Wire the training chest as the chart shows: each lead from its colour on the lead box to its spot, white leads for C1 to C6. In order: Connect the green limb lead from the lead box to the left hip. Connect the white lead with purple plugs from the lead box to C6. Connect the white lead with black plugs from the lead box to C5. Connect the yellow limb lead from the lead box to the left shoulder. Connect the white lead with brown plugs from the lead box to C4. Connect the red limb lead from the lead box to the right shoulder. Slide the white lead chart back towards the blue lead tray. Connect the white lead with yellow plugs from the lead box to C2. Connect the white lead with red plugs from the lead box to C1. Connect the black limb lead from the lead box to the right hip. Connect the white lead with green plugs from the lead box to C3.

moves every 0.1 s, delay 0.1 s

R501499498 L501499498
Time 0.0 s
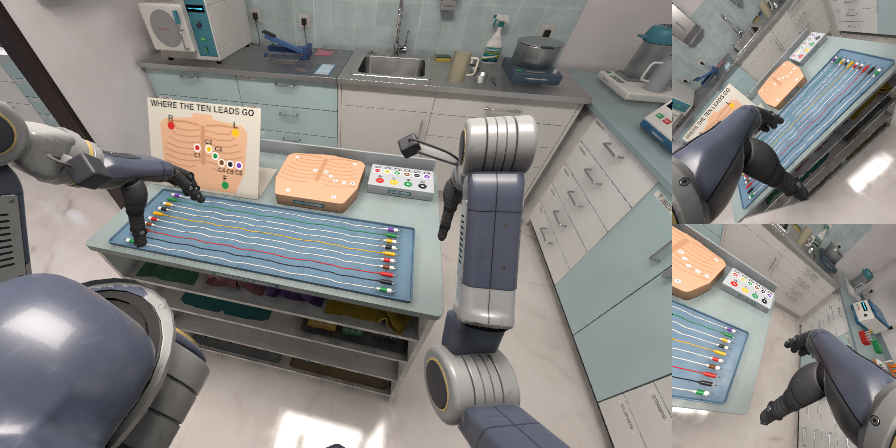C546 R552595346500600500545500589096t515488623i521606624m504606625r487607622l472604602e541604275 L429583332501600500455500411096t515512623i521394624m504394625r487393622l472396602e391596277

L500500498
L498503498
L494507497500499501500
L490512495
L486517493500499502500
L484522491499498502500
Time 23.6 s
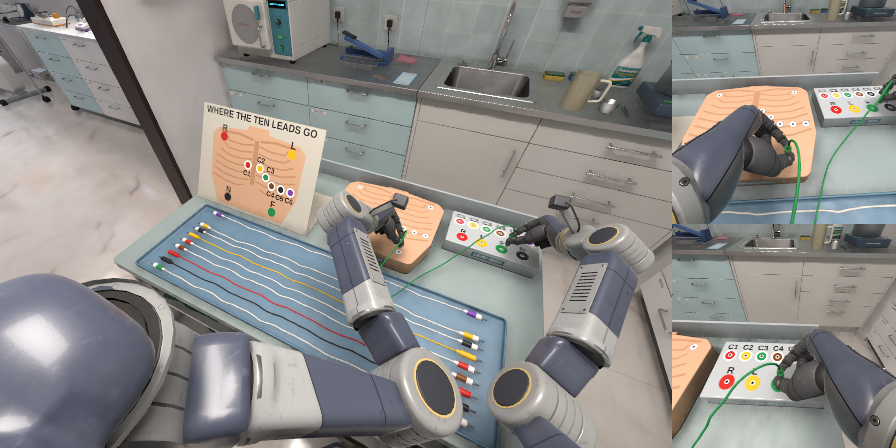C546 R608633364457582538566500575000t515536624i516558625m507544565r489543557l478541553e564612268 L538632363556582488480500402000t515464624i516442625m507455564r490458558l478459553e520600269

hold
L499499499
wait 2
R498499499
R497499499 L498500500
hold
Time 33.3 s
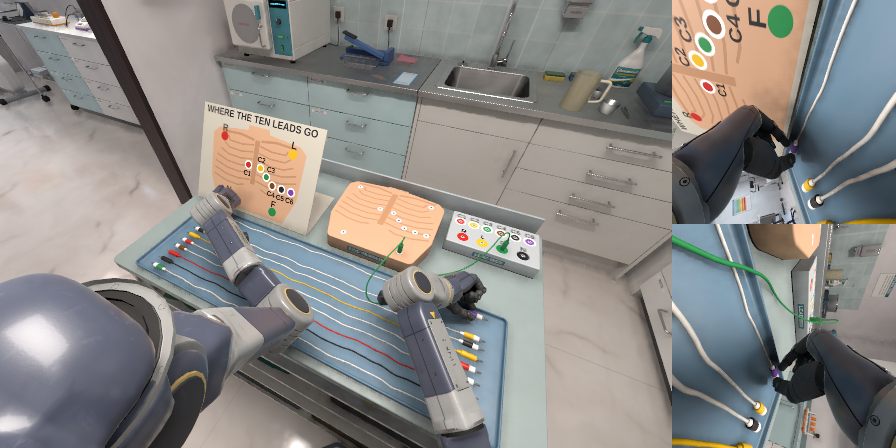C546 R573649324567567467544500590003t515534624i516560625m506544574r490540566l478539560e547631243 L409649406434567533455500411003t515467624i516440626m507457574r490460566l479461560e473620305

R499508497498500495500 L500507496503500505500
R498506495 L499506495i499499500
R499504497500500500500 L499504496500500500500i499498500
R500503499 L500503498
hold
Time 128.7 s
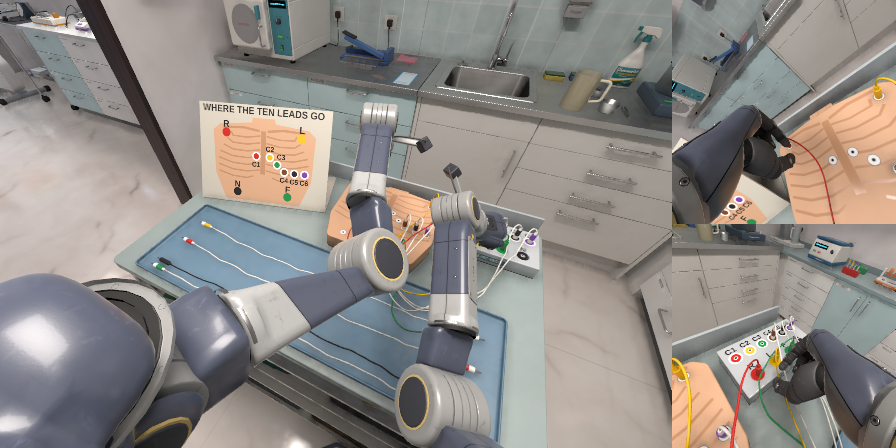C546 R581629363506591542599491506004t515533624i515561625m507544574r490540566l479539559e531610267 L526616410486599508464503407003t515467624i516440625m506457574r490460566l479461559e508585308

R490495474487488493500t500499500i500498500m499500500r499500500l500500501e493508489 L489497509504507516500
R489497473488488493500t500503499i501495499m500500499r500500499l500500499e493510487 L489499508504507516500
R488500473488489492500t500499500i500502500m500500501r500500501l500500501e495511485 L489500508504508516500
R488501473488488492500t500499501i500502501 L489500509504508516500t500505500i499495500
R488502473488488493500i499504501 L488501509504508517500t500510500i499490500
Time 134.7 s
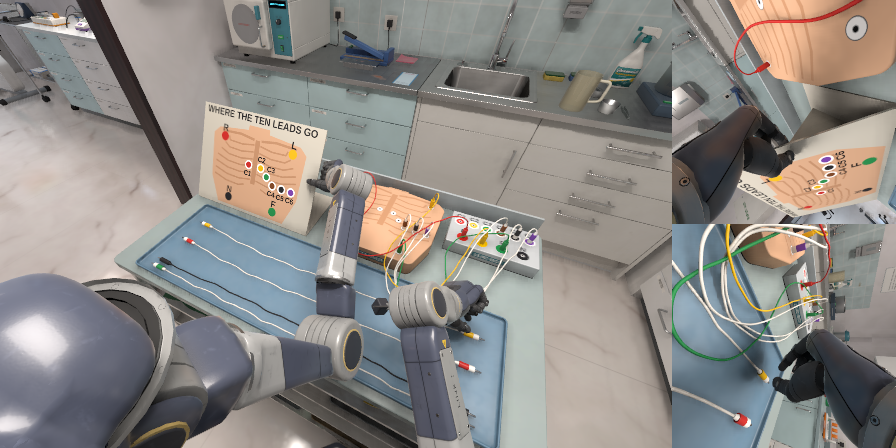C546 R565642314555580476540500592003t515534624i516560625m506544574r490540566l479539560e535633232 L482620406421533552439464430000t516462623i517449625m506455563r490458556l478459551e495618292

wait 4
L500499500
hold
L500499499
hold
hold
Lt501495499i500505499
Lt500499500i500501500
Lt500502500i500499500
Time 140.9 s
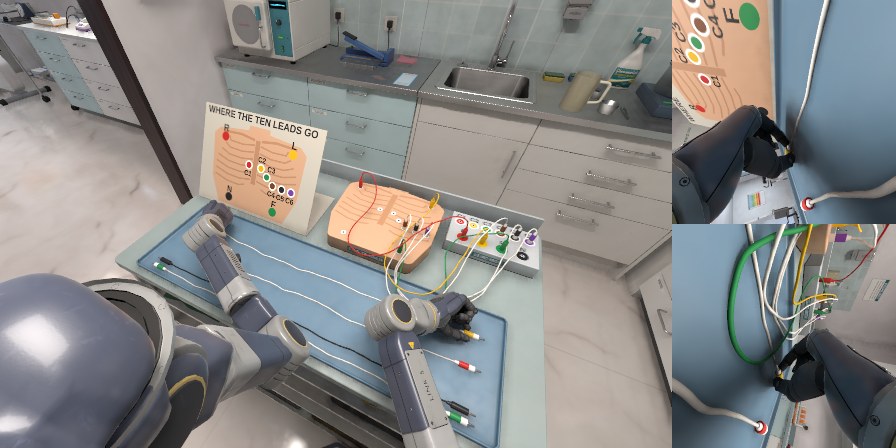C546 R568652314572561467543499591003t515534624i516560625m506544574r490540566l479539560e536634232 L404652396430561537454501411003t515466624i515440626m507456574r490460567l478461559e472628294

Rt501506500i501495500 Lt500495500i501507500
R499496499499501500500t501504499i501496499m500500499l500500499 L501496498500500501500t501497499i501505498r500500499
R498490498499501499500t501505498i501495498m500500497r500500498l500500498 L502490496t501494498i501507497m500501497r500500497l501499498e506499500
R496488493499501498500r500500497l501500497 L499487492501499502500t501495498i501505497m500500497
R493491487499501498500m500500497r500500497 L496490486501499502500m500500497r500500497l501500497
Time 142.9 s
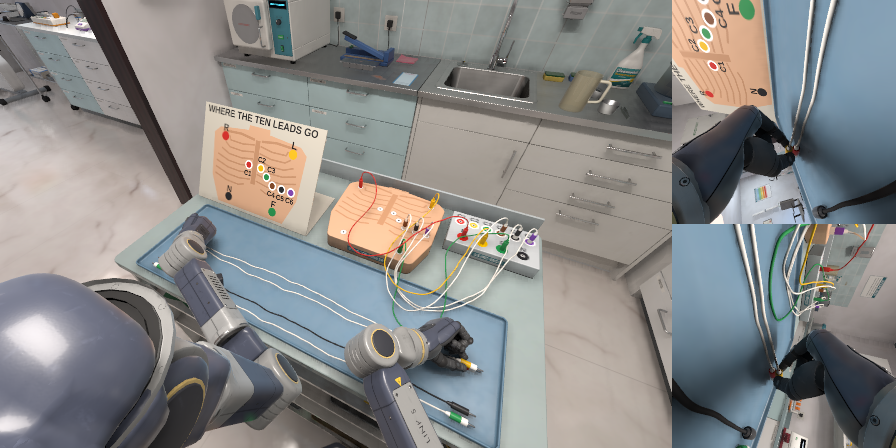C546 R560649297573558464545500590000t514536624i516559625m507544569r490541561l479540555e540636223 L396649380427557537456500410000t515464624i516442626m507456568r490459561l479460555e469633281

Rt501503499i500498499m500500501l500500501 Lt501497499i500503499
Rt502503499r500500501 Lt502497499l500500501
Lm500500501
Rt502502500m500500501 Lr500500501
hold
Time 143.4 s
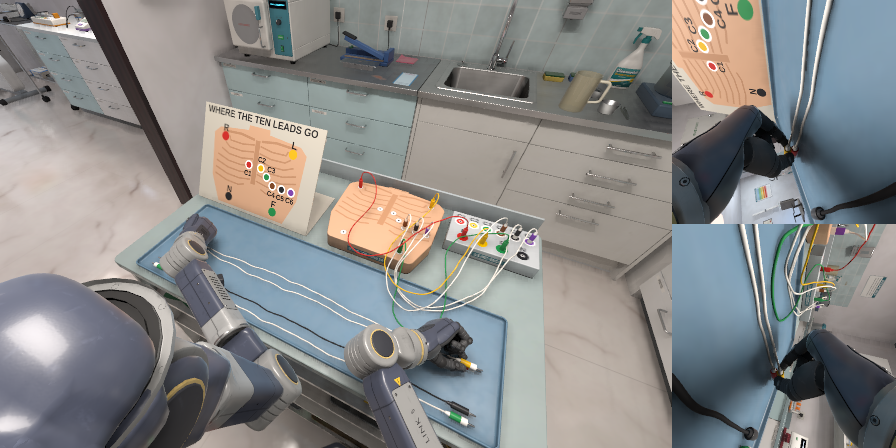C546 R560650297573558464545500589000t514536624i516559625m507544570r490541562l479540556e540636223 L397650380427557537456500410000t514464624i516442626m507456569r490459562l478460556e468634281

Rl500499501 Lm499500501
R500498500t502505499i501496499r500500501 L501498499t503495499i501505499
R499491502t502510497i501491498m500500499r499500500l501500500 L505489498499500499500t503490497i501510497m499500500r499500499
R497481504502501501500t502513496i502488497m500500497r500500497l501501498e490497507 L512478497499500497500t503487496i502513496m500500497r499500497l501499498e508496507
R498473509505503505500t501508498i501492498 L522469498498499492500t501492498i501508498
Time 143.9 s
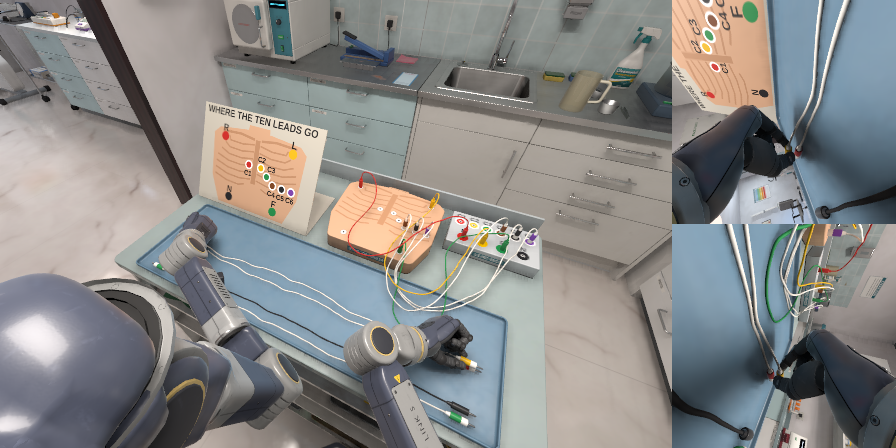C546 R559647298573558464545500589000t515537624i516558625m507544570r490541563l479540557e540636223 L398647380427558536456500410000t516464624i516442626m506456570r490459562l478460556e469633281

R500468514509504509500t501506498i501494498m500500497l500500498 L530465498496498487500i501507498m501500497r500499497l501499498
R504468519510504510500m500500497r500501498l500500498 L537466500495498486500m500500497l500500498
R507469524510504511500 L543469503495498486500t501491497i502509497m500500497r500499498l500500498
R510471529511504511500l500501499 L546472504495498486500t501489496i502510496m500500497r500499498l500500498e525481522
R513473532511504511500 L547475504495498487500t501488496i502512496m500499498r500499498l500499498e525480519
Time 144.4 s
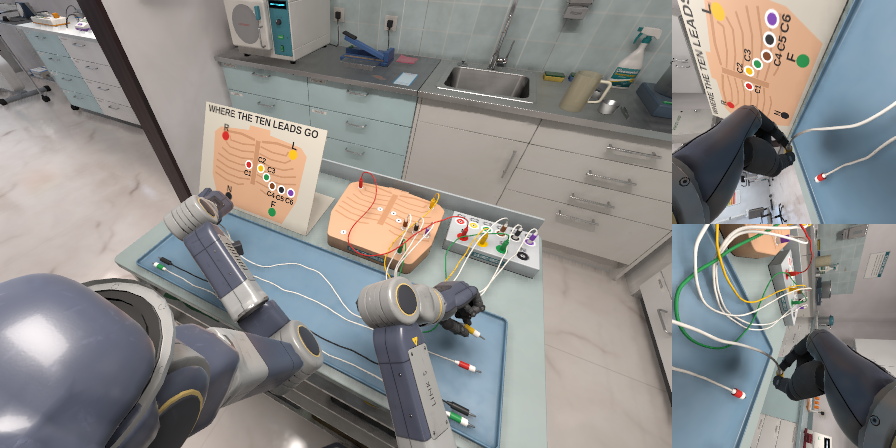C546 R560631309558575470552494585000t515536624i516558625m507544565r490541559l479540553e531632234 L418631380442576529458503409000t516464624i516443626m506456565r490458558l478459553e478627291

R515475533511505510500 L548478505496498488500t501487495i501513495m500499498r500499498e524481514
R517477534511505510500 L548480506496498489500t501488496i501511496
R518480535510504510500t501508498i501493498r499501499l500500499 L549481506496498489500t501493498i501507498
R519482536510504510500t501509497i502491497m500501499r499501498 L549483506496498489500t501494498m500500501
R519484536511504510500t501511496i502490496m500501498l500501498 L550485507496499489500r500500501l501500501
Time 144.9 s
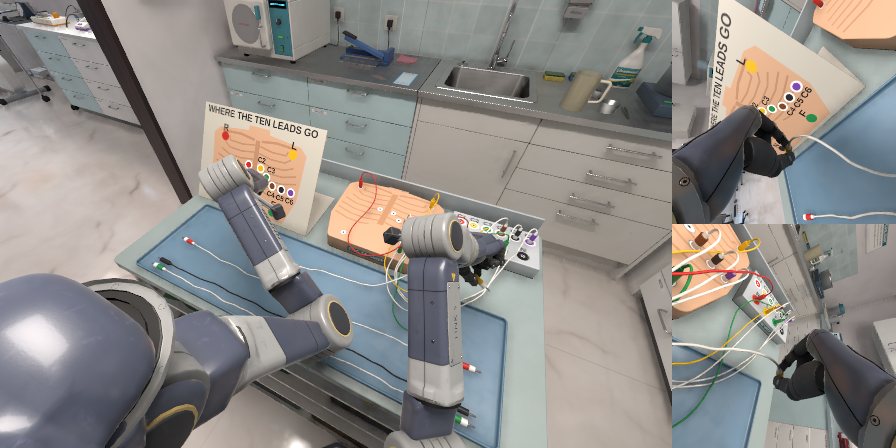C546 R568619329539590481561490578000t515536624i516558626m507544565r490542558l478541553e527621253 L445620383460589521463505407000t515464624i516442626m506455563r490457556l478458551e490617298

R519485536511504510500t501512496i502488496e502476528 L550486507496499489500i501507498e522480504
R520487536511504510500t501513495i501487495r500501499 L550486507497499489500e522480502
R520489536511504510500t502514495i502487495 L550487507497499489500e519481501
R520491536511504511500 L549489507496498489500e517482501
R520492536511504511500 L550490507496498489500e516482501
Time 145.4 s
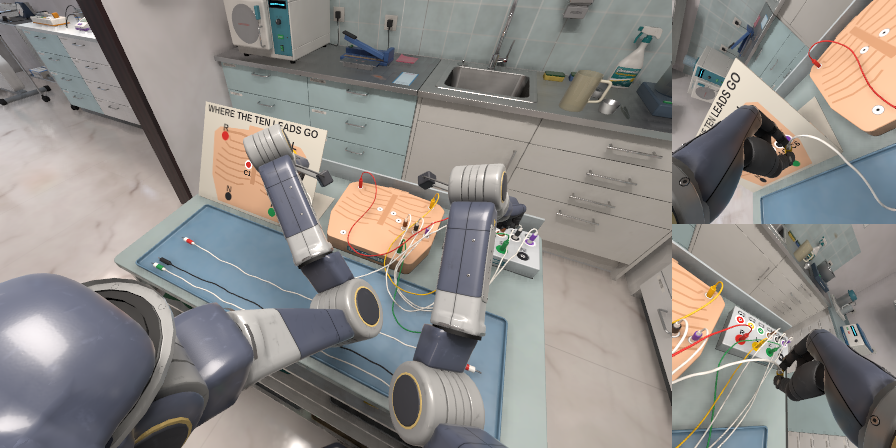C546 R579612351520598497570488570000t515537624i516558625m507545563r490543556l478542551e529608269 L474613387479597513466506406000t515464624i516442626m506455564r490457557l479458552e502607300

R520495534512504511500 L550491507496499488500e514482500
R518497531512504511500 L550492508497499488500e513482500
R517499529511505511500 L550494508497498487500
R516502526511505510500 L550496508496498486500
R514505523512504510500 L549498509495498485500m500501501r500501501
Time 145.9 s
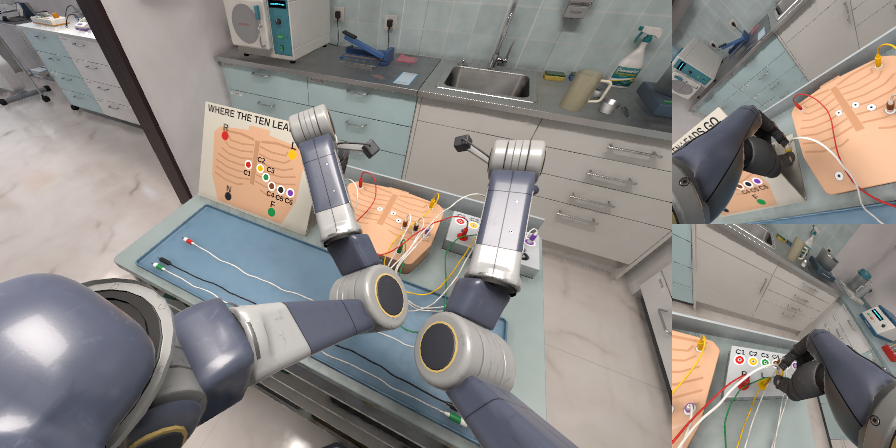C546 R588610370499599517578490562000t515537624i517558625m507545563r490543556l478542551e538596279 L503610392502600505471505404000t515464624i516442626m506455564r490457557l479458552e509597300

R512507521512504511500 L548500509495498484500t500492498i501508497
R511510518511505511500 L545503508495498484500t501491498i502509497r500500499
R510512515511505511500 L540508508495498483500t501489497i502510496m500499499l500500499
R509515511511505511500 L533512507495497482500t502488496i502512496e501492504
R507517508511504511500 L526515506495497482500t502487495i502513495m500499498
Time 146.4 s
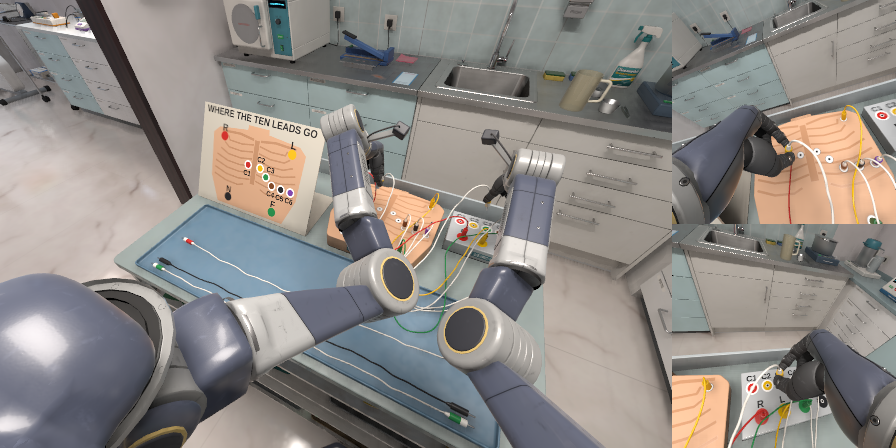C546 R594615382482591538585495553000t515537624i517558625m507545563r490543556l478542551e545592281 L529612397533594495476503403000t515464624i516443626m507455564r490457557l478458552e512590301

R505520506510504509500t502511496i501489496m500500499 L520519504495498482500t502485495i502514495
R504523504508504507500t501507498i500493498 L513523503495498484500t502486495
R502524502504502504500t501506498i500495498m500500501 L508527502497498490500r500499499
R501524501r500499501l501499501 L504529501499499496500t501491497i501510497
R500519500 L502525500t501494498i501507498
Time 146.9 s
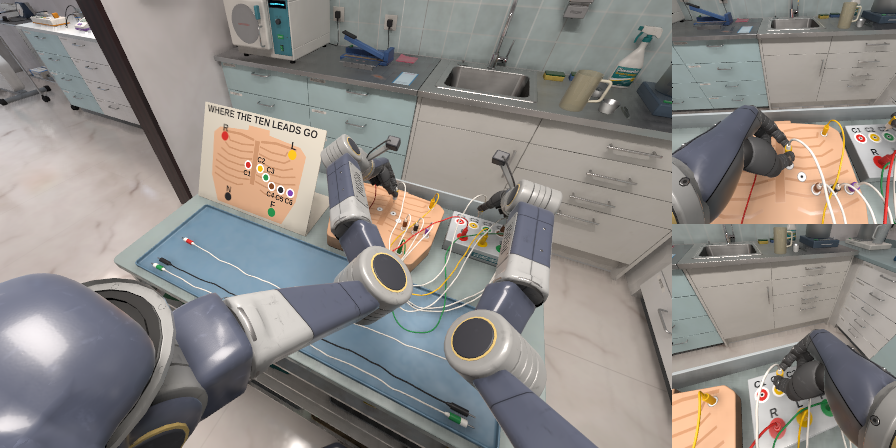C546 R596628386473582550588500548000t515537624i516558625m507545563r490543556l478542551e548597279 L539625399556582488480500402000t515463624i516443626m507455563r490457556l478458551e510591303

R499513498t501506499m500499501 L501518499m500501501r500501501l500500501
R500506498 L500509498m500501502
hold
R500499498
hold
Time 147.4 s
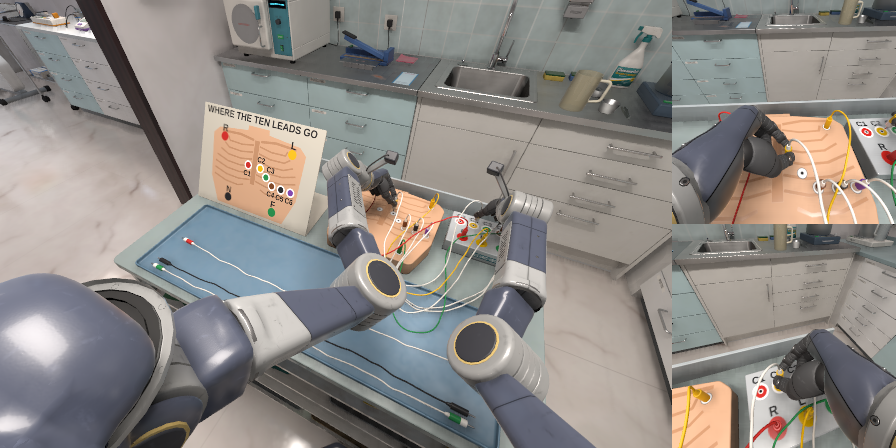C546 R597633386473582550588500548000t515537625i516559625m507544565r490542557l479541552e549599278 L539632399556582488480500402000t515464624i516442626m507456564r490458557l478458552e508595302

hold
R499502498501500501500 L499501499501500499500
R498504498502500501500 L500503499501500498500
R498504498 L500504499
R499503499 L499503499
R500502499 L499503499
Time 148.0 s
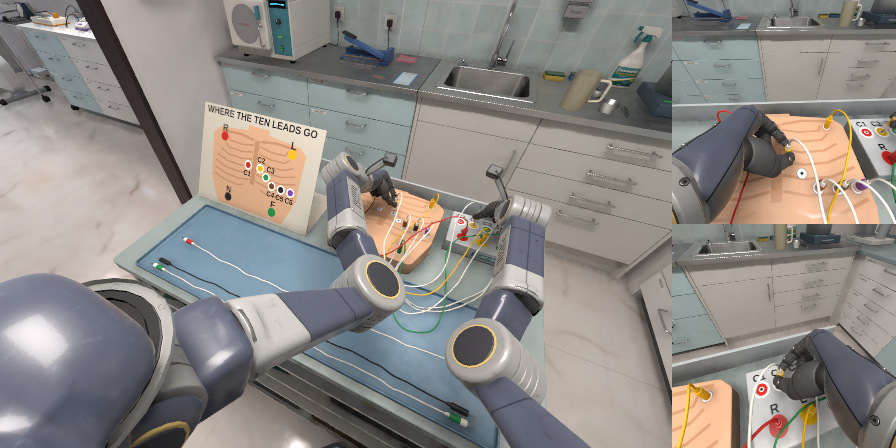C546 R596634386472581552588500548000t515537625i516559625m507544565r490542557l479541552e548600278 L539633399558581489480501402000t515464624i516442626m507456565r490458557l478458552e508595302

R500502498 L500503499
R500503498 L500503499
R500503498 L500502499
L500501499
Rt500507497i501493498
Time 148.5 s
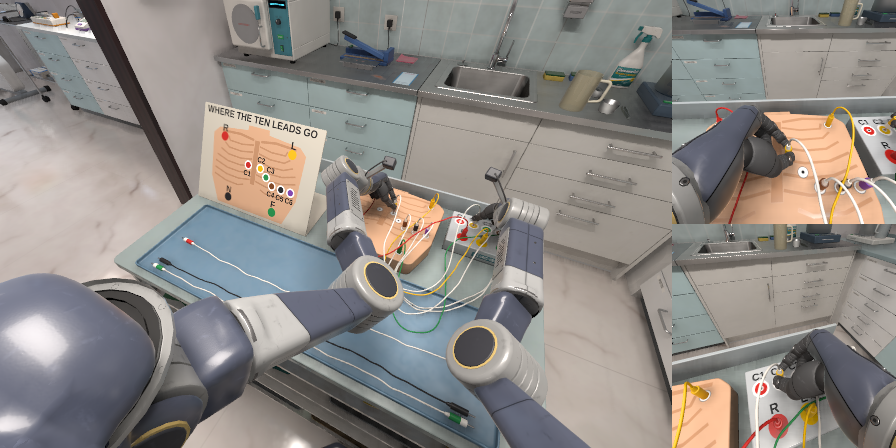C546 R596636386472581552588500548000t515537625i516558625m507544565r490542557l479541552e549600278 L539635399558581489480501402000t515464624i516442626m507456565r490458557l478458552e508596302

Rt500509497i501492498
Rt501510497i502490497m500501499r500501499
R499501499t501514495i502486495 L500500498t501491498i501509497m500500501r500500501l501501501
R499503499t502524490i504477490 L500502498t501487496i502514495l501500500
R499505499t504530485i506470485 L500504499t501485495i502515494m500500499r499499499
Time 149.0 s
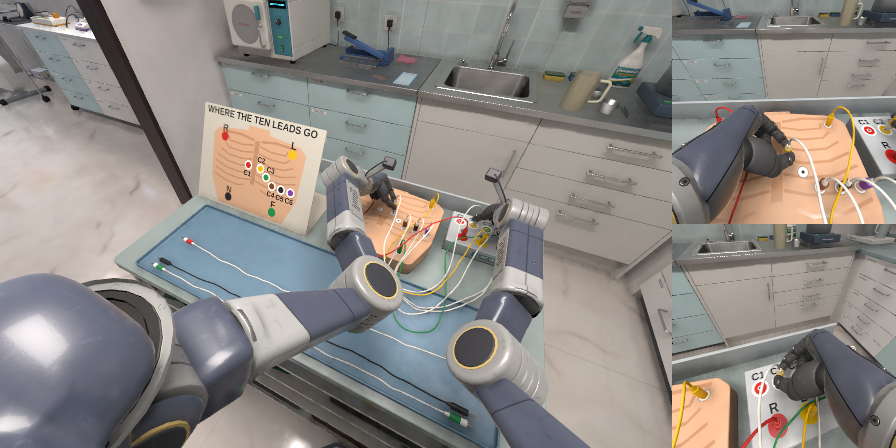C546 R596636386473581552588500547000t515537624i516558625m507545564r490543557l479541552e549600278 L539635399558581489480501402000t515464624i516442626m507456565r490458557l478459552e508596302

R500507499l500501499 L499506499t502484494i503517493m500499498l500499499e500498502
R500508499t504530486 L499508499t502481493i504520492
R499509498m500500499 L500508499t502477491i504522491r500500499l500500499
R499511498 L500509499t502475489i503525488
R499513499 L501509500t502473487i500528485
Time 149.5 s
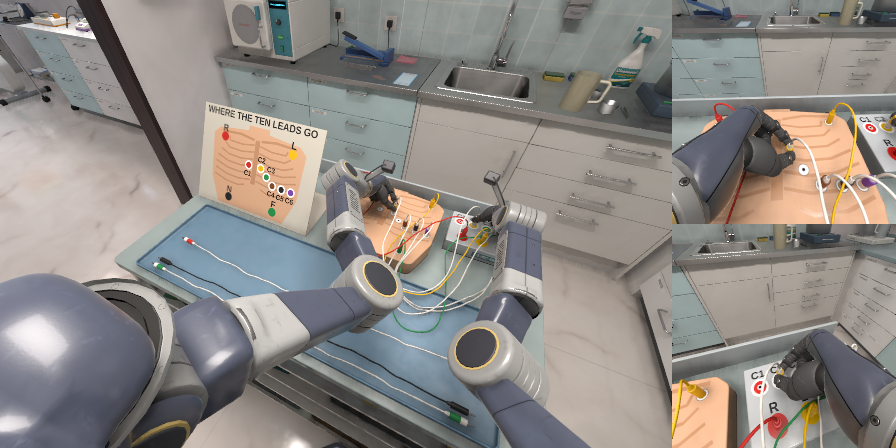C546 R597638387473581553588499547000t515538624i516558625m507545563r490543556l478542551e550601278 L539637400558581489480501402000t517463624i522443626m507455563r490457557l478458551e508596303

R499513499 L501511500t503470486i504532483
Li506531484m500500499
L500507499499500501500i506530484
L500507499t503470485
hold
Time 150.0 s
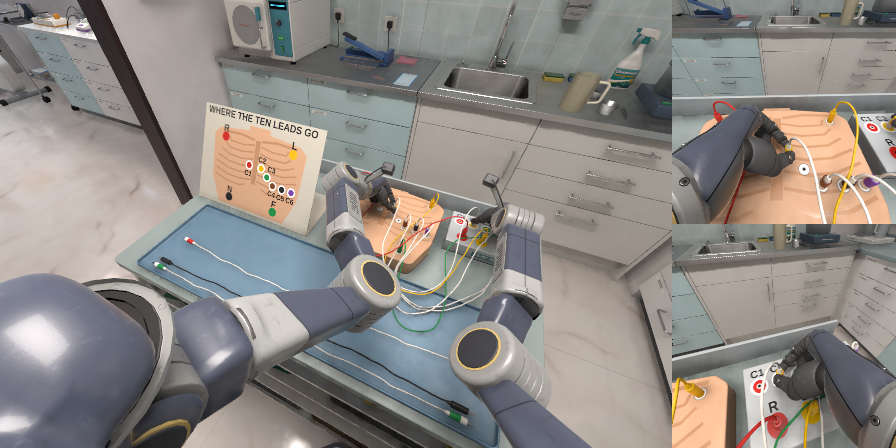C546 R597639387473580553588498547000t516538624i516557625m507545563r490543556l478542551e551601278 L540638401558581489480501402000t516463624i516443625m507455562r490457556l478458551e508597304

Rt502528487i505473487r500500499 Lt503472487i505527486
R499505499t502523490i504477490 L500504499t502477490i504523489
R499502499t502521492i504479492 L500501499t501485495i503515494
R498502499t500513495i501486495m499500502r500499502l500499501 L500501499t500495499i500505499
Rt499501499i500497499m499500505r500499504l501498505 Lt500501500i499499500
R498502498t499494500i499505500m499499510r500498508l501497506 Lt500501500i499498500
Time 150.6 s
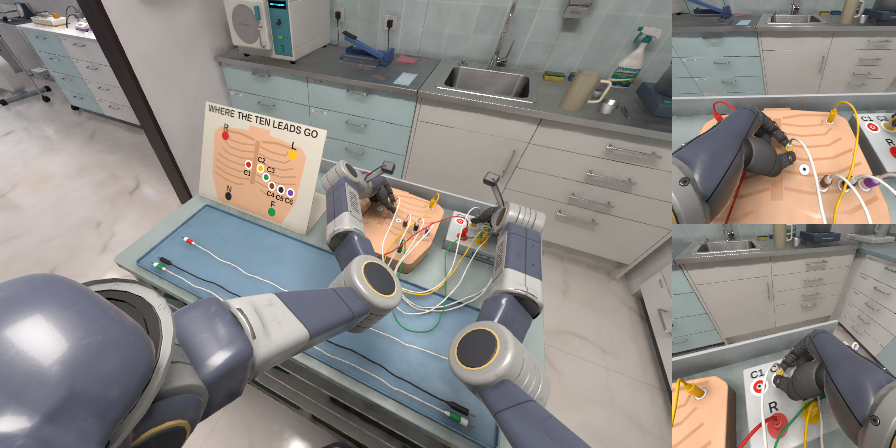C546 R596639387473581552588499547000t516537624i516558625m506545564r490542557l478541552e550601278 L539638400558581489480501402001t517464624i517443626m507455562r490457556l478458551e507596303

Rt499493501i499506500m500499506r500498508l501498507 Lt500502499i500497499
Rt499493501r500500506 Lt500504499i500496499m500500501
Rt500497500m500500502r500500504l500500502 Lt499504500i499496500m500500502r500502504l500501501
Rm500500503r500500504 Lm500501507r500501504l501502505
Ri500499500m500500502 L499498498m500501505r500502507l500501504
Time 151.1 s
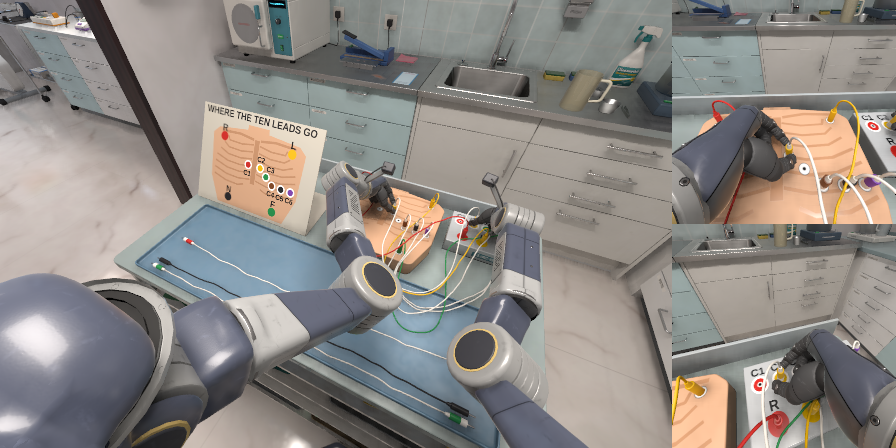C546 R596639386473581552588500547009t515530624i515564625m506544572r490540566l479539559e549601277 L539638399558581489480501402007t516469624i516437625m507455564r490459558l478459552e507597302

R501497498i500499500m500500502 L499496499t499500500m500501507l500501503
R502494496m500500501 L497493499m499500505r500501505l501502503
R502488493e495498501 L491487498m499500505r500500502l501501503
R501485489500499499500r499500500 L485482495501500501500r500500502
R499482485498498497500r499500499 L476480489503501507500
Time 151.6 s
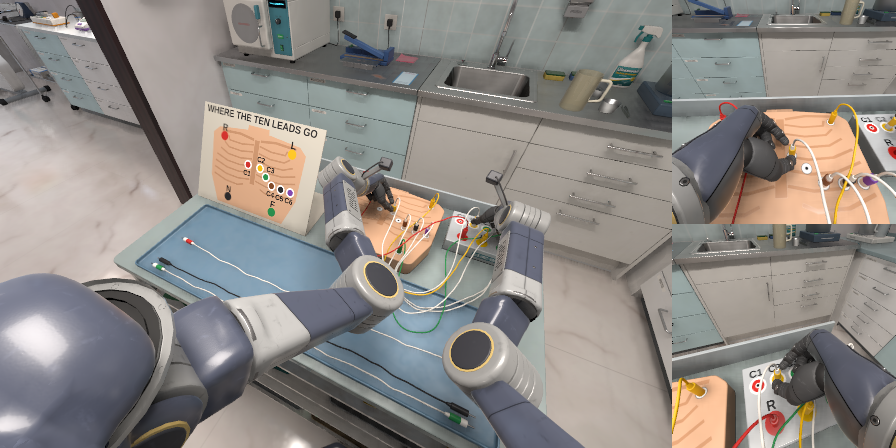C546 R596636384472581552588500548008t515530624i515563625m506544574r490540569l479539559e548601277 L536634399557581489480501402008t515469624i516437626m506456573r490460565l479461558e508596302

R496481481495497495500t500503500i500497500r500500498 L468481483504503512500t500497500i500503500m500500501l500500502
R493482478493496493500t501503499i501495499m500500499r500500497 L462485480504503514500i500504499m501500500l500500501
R491484475492495491500t500503500i500498500m499500500r500500498 L458489479504503514500i500503500l500500501e500508492
R488487473491494491500t500502500i500497499m500500499 L456493479504503513500t500498499i500504499e498509494
R485488471491494491500t500506499i501494498m500500498r500501498l500501498 L455495479504503512500t500494498i501507498m500500498r500500498l500499498e495511496
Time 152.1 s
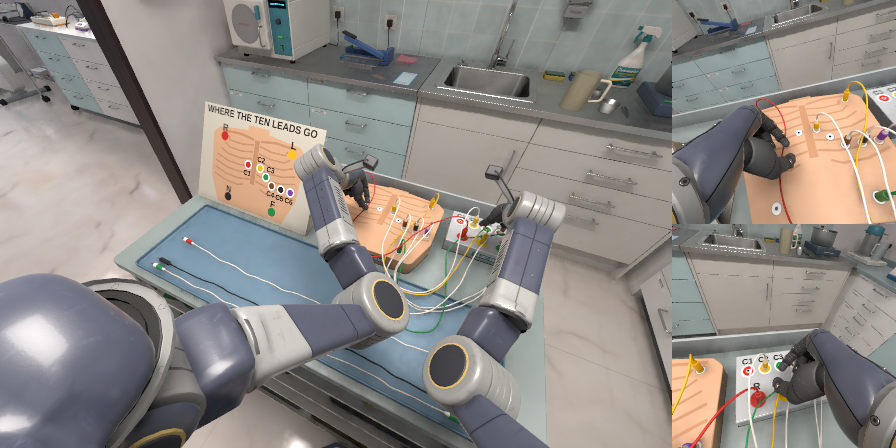C546 R593627373480589540584494554004t515533624i516560625m506544574r490540566l479539559e541605274 L516627390538592494476504403003t515467624i516440625m507456574r490460566l479461559e509599297

R484491468491494491500t500499500i500499500m500500501r500501500l500500501 L454497480503503512500t500499500i500501500m499500500r500499500l501500500
R482493467491494491500t500503499i500497499m500500499r500500499l501500500 L454499482503503512500t500497499i500503499m499500499r500500499l501500499
R481495466491495491500t500499501i500502501m500500501r500500501l501500501 L453500484503503511500t501494498i501505498m500500497r500500497l501500498
R481496466491495491500t500498501i500503501m500500501 L453501485503503510500t500503501i500496501m500500501r500500501l500500501
R480498466491495491500i499504501l500500501e488513483 L452502487503502510500i499494502e487510505
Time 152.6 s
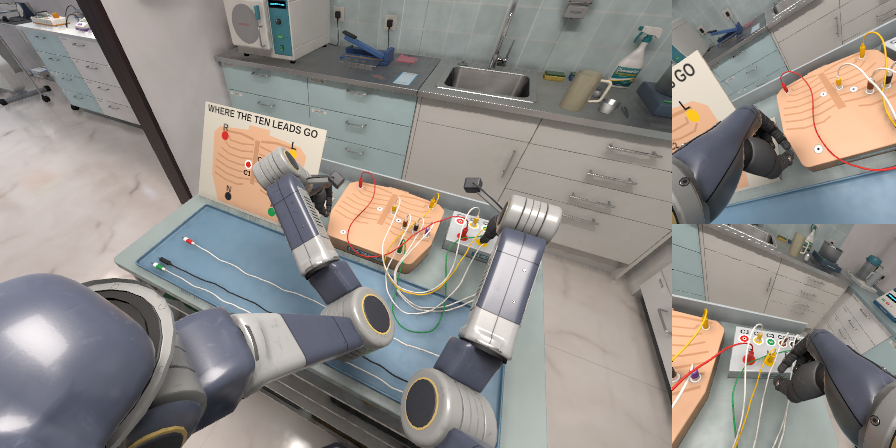C546 R585623355493597524576490564000t515536624i516557624m506544573r490540566l479539559e533612267 L489626381517599500470505405000t516461622i517447623m506456571r490460564l479461557e505607295

R480500466492495492500e488513481 L453502488503502510500r500500502l500500502e486508506
R480502465492495492500 L453502489503502509500e484509507
R480503465491495492500 L452503490503502509500e482509508
R481505466491495491500 L452504491503502509500e481509508
R481506466491495491500 L452505493503502510500e481508508
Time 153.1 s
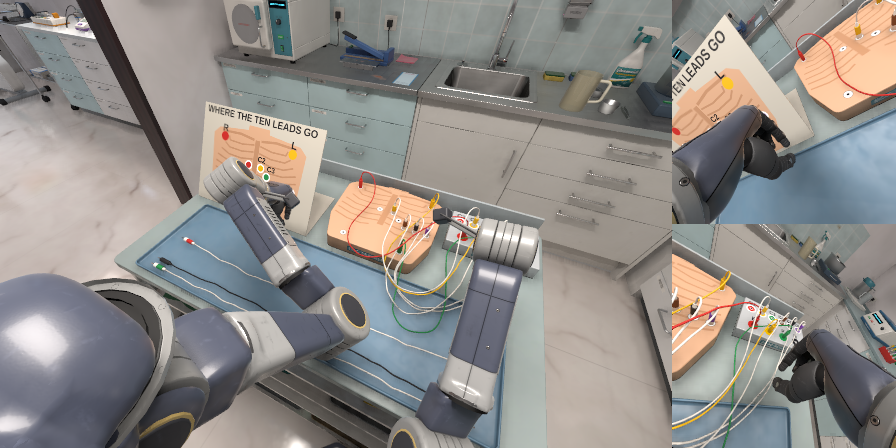C546 R574624336508599509568488572003t515533624i516560625m506544575r490540566l479539560e528621255 L462628376499600506465505406003t515467624i516441625m506456574r490460566l479461559e497612299

R480507466491494492500 L452505495503502510500e480507509
R481508466491495492500 L452505496504502510500e479507509
R482510467491495491500 L453505497504502510500e479506508
R482512468491494491500 L453506498503501510500e479505507
R484513469491494491500 L453507499504502510500e478505506
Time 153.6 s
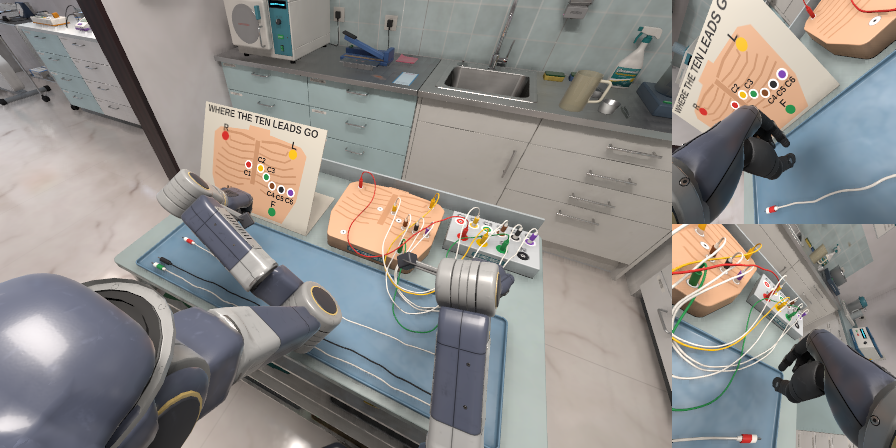C546 R564628317524597495558490581003t515533624i516560625m506544575r490540566l479539560e528629240 L435631375480597513461504408003t515467624i516440625m506456574r490460566l479461559e485616304

R486513471491495491500 L453509500504502511500e478506505
R488514474491495491500 L454510501504502512500e480505503
R490515477491495491500 L457511503505503512500e481505501
R493515481491495491500 L462511504505503512500e484507498
R496515484491495491500 L468512504505502513500e488508495
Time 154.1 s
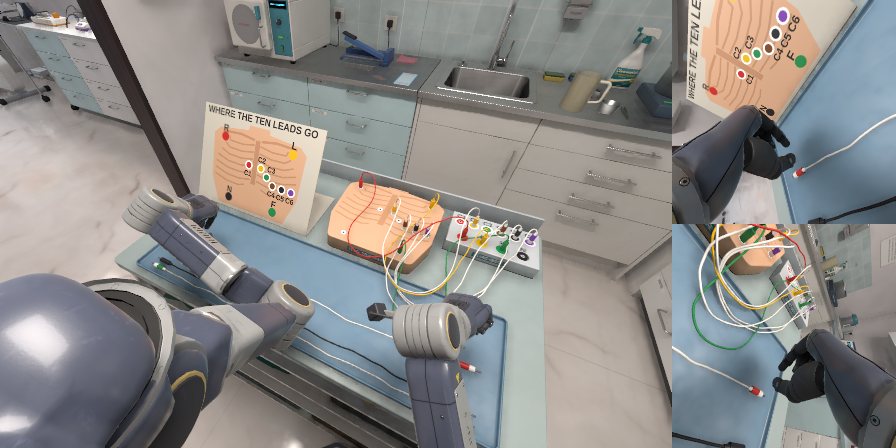C546 R558636303542589483548494587003t515533624i516560625m506544575r490540566l479539560e534635226 L408637377461590522456503410003t515467624i516440625m506456574r490460566l479461559e474619306

R500515488491495491500 L477512504505502513500
R502513492492495492500 L485512502504502511500
R502507495495497495500 L493507500502501507500
R501502498
hold
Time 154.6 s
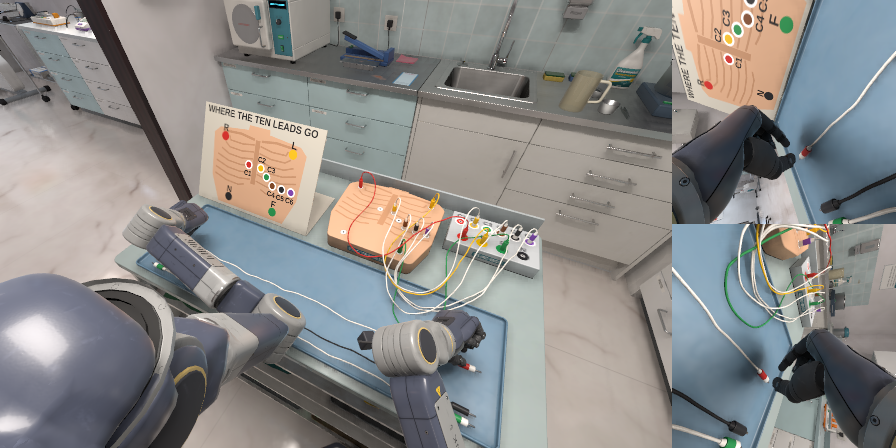C546 R558642298555579475541500591003t515533624i516560625m506544575r490540566l479539560e539636221 L398642379447580528453500412003t515467624i516440625m506456574r490460566l479461559e470623302

hold
hold
R501500498 L502499499 B500501500
R503500497 L503499498 B500503500
R505499497 L504499497 B500505500
R506499497 L505499496 B500506500
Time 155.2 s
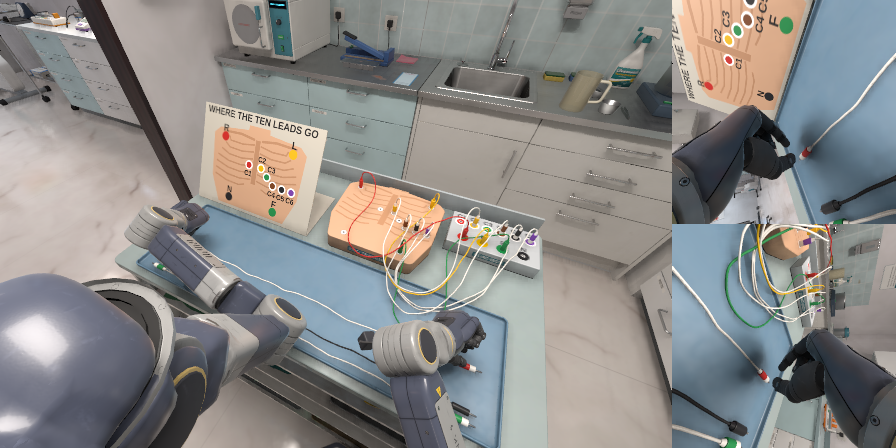C546 R558642298555580475541500591003t515533624i516560625m506544575r490540566l479539560e539636221 L399642379447580528453500412003t515467624i516440625m506456574r490460566l479461559e470623302

R507500495 L507499496 B500507500
R508500494 L509499495 B500509500
R510499494 L510499494 B500511500
R511499494 L511499494 B500512500
R512500493 L512500493 B500513500
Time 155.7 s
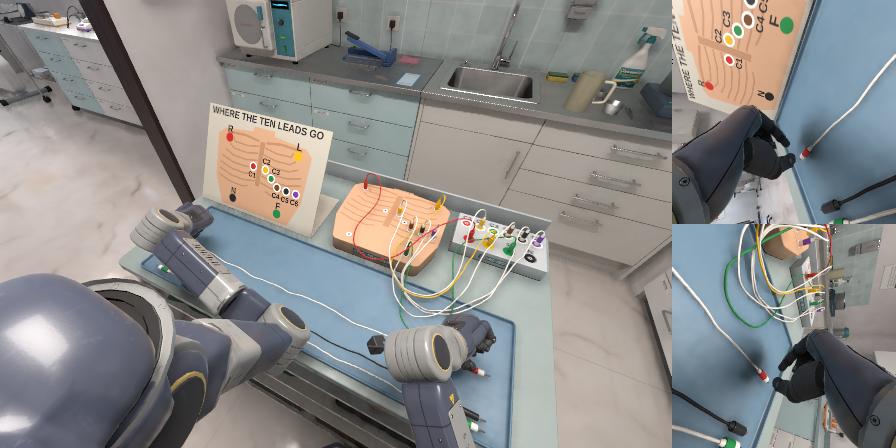C546 R562642296555580475541500591003t515533624i516560625m506544575r490540566l479539560e541637219 L403642377447580528453500412003t515467624i516440625m506456574r490460566l479461559e472625298

R513500493 L513500492 B499514500
R514500492 L513499492 B499515500
R514499492 L514499492e507504488 B500515500
R514499492 L515499492e507504487 B500516500
R515500492 L515499493e505504486 B500516500
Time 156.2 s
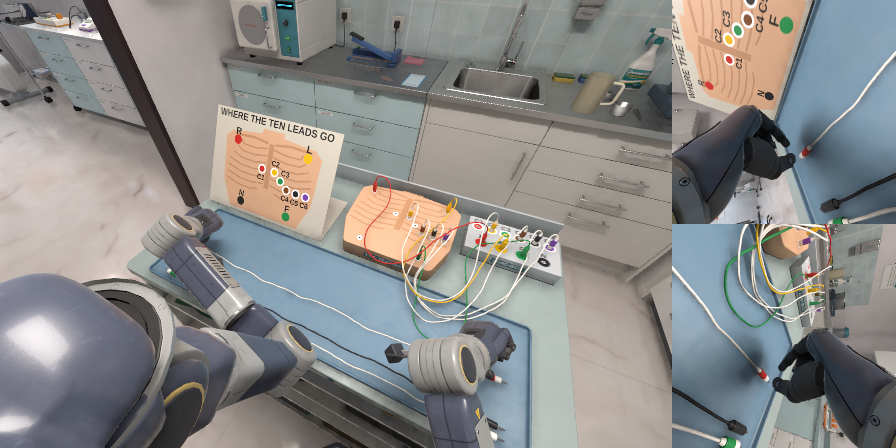C546 R570642292555580475541500591003t515533624i516560625m506544575r490540566l479539560e545637215 L410642373447580528453500412003t515467624i516440625m506456574r490460566l479461559e475628291

R515500492 L514499492 B500516500
R514500492 L514499492 B500516500
R514500492 L514500492 B500515500
R513499492 L514500493 B500515500
R513499493 L513499493 B499514500
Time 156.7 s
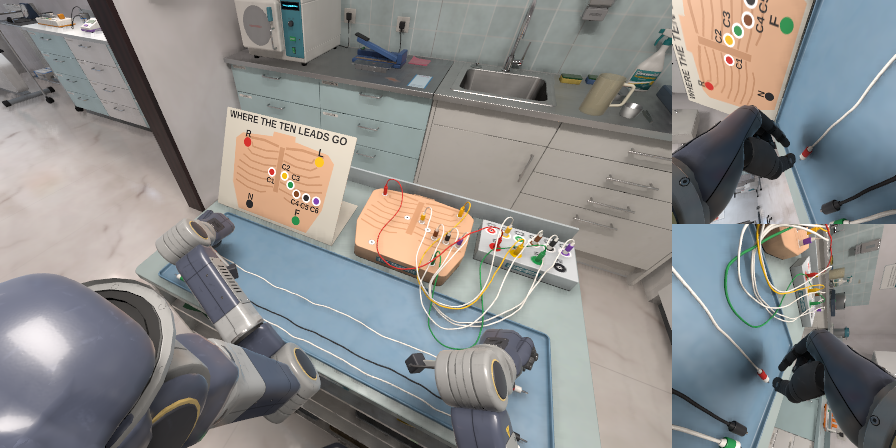C546 R578642288555580475541500591003t515533624i516560625m506544575r490540566l479539560e549637210 L418642369447580528453500412003t515467624i516440625m506456574r490460566l479461559e476631282

R512500494 L512499493 B499513500
R511500493 L511499493 B500512500
R511500493 L510499494 B500511500
R509500495 L509499496e500502492 B500510500
R507499496 L508499496e501501493 B500508500
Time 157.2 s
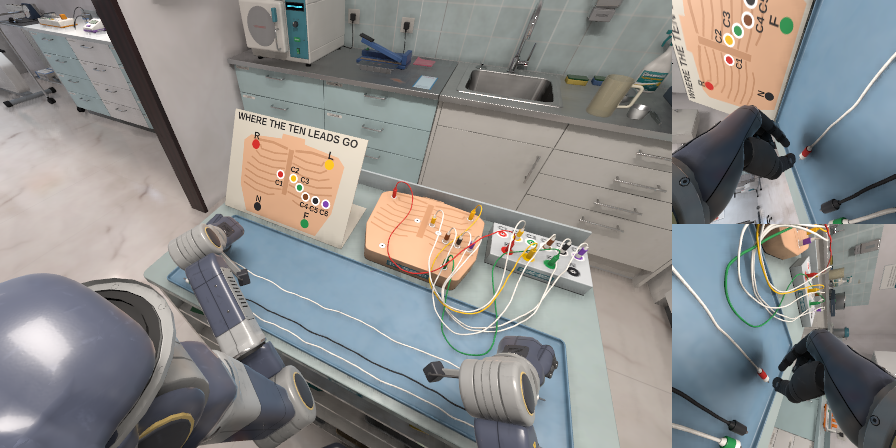C546 R584642285555580475541500591003t515533624i516560625m506544575r490540566l479539560e552637206 L424642366447580528453500412003t515467624i516440625m506456574r490460566l479461559e475634274

R506499496 L506499496e499501494 B500506500
R505500497 L504499496e498501495 B500505500
R503500497 L503499497e499501497
Le500501499 B500501500
hold
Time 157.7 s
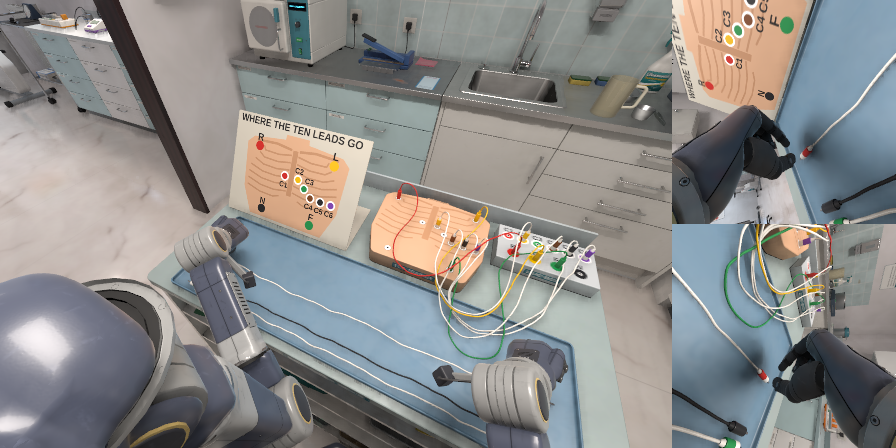C546 R587642284555580475541500591003t515533624i516560625m506544575r490540566l479539560e553637205 L427642365447580528453500412003t515467624i516440625m506456574r490460566l479461559e474634271

hold
hold
hold
R502509498498500495500 L498509499502500505500
R504518498496501490500 L496519500505500509500
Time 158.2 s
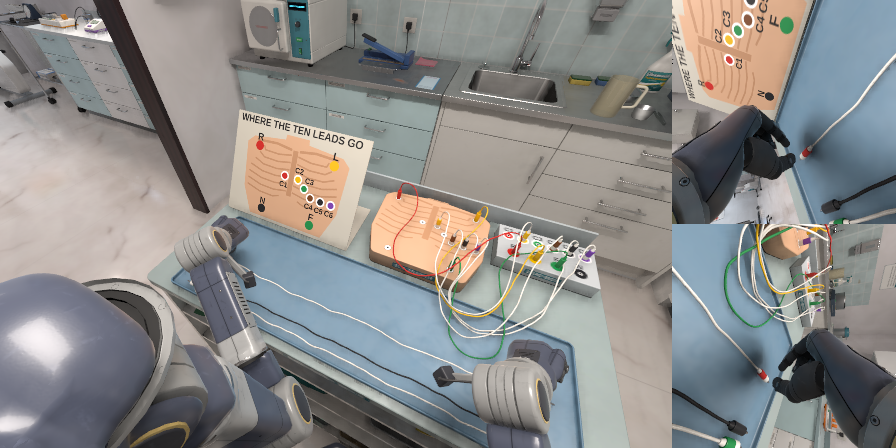C546 R587642284556579475541500591003t515533624i516560625m506544575r490540566l479539560e552637205 L427642365446579528453500412003t515467624i516440625m506456574r490460566l479461559e474634271

R503518498495501489500 L496519499506499511500
R502515498495501489500 L497514499506499511500
R500512499496501490500 L498510500506500509500
R499510500497501492500 L500510500505501507500
R500508500498500496500 L501508499503501505500
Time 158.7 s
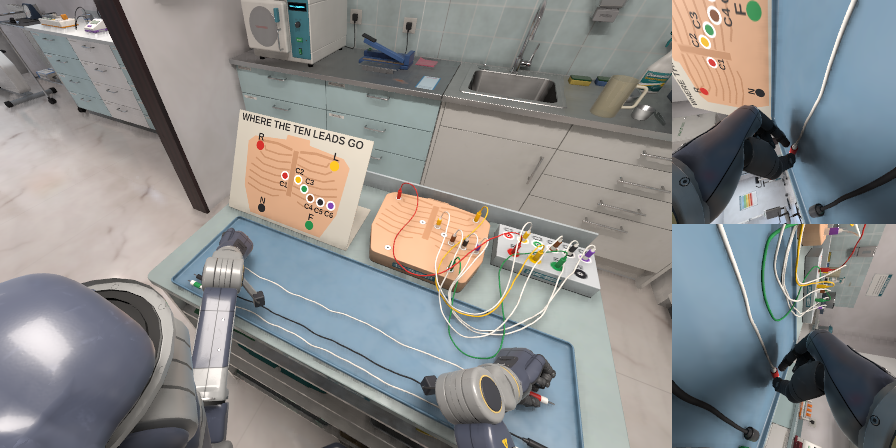C546 R589650283570564467543500590003t515533624i516560625m506544575r490540566l479539560e556636202 L425651366432564535454500411003t515467624i516440625m506456574r490460566l479461559e448637252

R501506499 L501506499
R500503499
R500503499500500500500
L500502499i500499500
Rt501500500i500501501
